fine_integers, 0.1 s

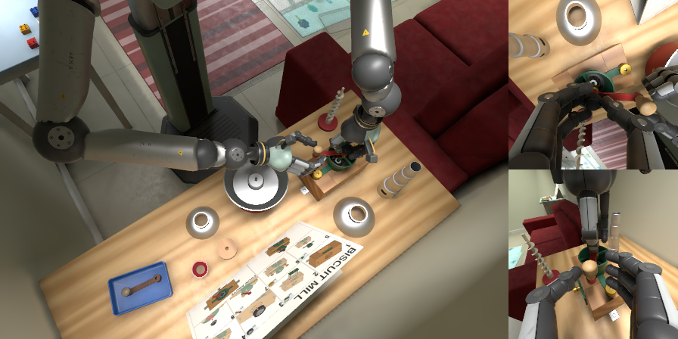R 600 -35 191, 52 79 -31, 83 -55 0, 35, tips 0 -27 144, 23 26 146, 0 26 146, -23 26 147. L 654 39 194, 0 0 -100, -64 -77 0, 25, tips 0 21 146, 23 -9 144, 0 -22 148, -23 -8 143. Base. Camera 741 -427 977, -26 28 -92, 70 72 2
59986,-3531,19126,-19111,-10286,-13878,3493,0,-2661,14435,2303,2639,14632,0,2602,14616,-2303,2616,14653,65419,3871,19448,29503,-10663,12,2498,0,2052,14563,2303,-943,14434,0,-2215,14768,-2303,-841,14301,0,0,0

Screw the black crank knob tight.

59948,-3507,19142,-19103,-10289,-13875,5879,0,-4061,14435,2303,3839,14632,0,3802,14616,-2303,3816,14653,65439,3934,19427,29506,-10683,10,2533,0,2052,14463,2303,-1243,14434,0,-2315,14768,-2303,-954,14338,15,-3,-3
